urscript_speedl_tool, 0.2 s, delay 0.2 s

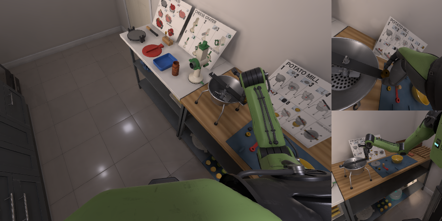R 406 558 414, 0 100 1, 93 0 36, 18, tips 11 22 124, 19 66 125, 7 44 70, -10 41 61. Base. Camera 1633, 0 85 52, 100 0 0

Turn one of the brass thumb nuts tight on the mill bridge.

speedl(in_tool([0.000, 0.000, 0.000, 0.00, 0.00, 0.00]), a=5)
rq_move(252)
set_thumb([0.028, 0.024, 0.001])
set_index([-0.017, -0.029, -0.004])
set_middle([0.000, 0.000, 0.000])
set_ring([0.000, 0.000, 0.000])
set_base([0.000, 0.000, 0.00])
